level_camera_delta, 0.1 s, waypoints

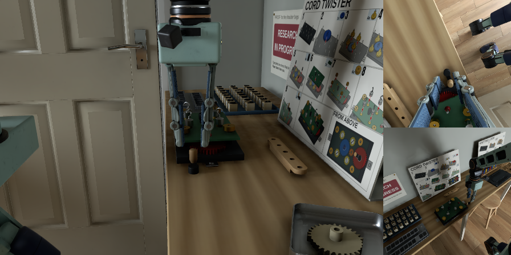R -3 187 558, -1 100 1, -100 -1 10, 30. Base. Camera 261, -1 30 95, 100 2 0

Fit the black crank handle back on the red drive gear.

R500499500500500500500 B500500500
